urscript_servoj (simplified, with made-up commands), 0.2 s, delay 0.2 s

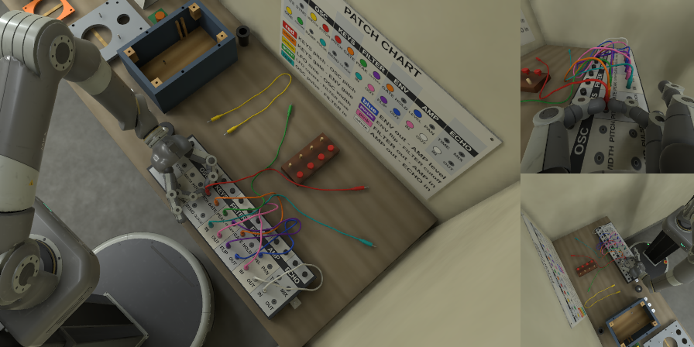R joints -26 60 -3 114 144 -83 107, 446 -90 78, -5 -94 -34, -100 5 0, 3, tips 0 -15 159, 30 95 176, 0 11 161, -30 97 175. Torso joints 875. Base. Camera 311 -425 1184, 23 22 -95, 66 -75 -2
servoj([-0.4571, 1.0507, -0.0592, 1.9900, 2.5131, -1.4502, 1.8667])
rq_move(250)
set_thumb([0.000, -0.015, 0.159])
set_index([0.030, 0.095, 0.176])
set_middle([0.000, 0.011, 0.161])
set_ring([-0.030, 0.097, 0.175])
set_torso([0.875])
set_base([0.000, 0.000, 0.0000])

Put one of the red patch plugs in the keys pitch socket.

servoj([-0.4624, 1.0651, -0.0636, 1.9818, 2.5114, -1.4440, 1.8838])
rq_move(255)
set_thumb([0.000, 0.004, 0.145])
set_middle([0.000, -0.018, 0.139])
set_ring([-0.030, 0.095, 0.176])
set_base([0.000, 0.000, 0.0005])
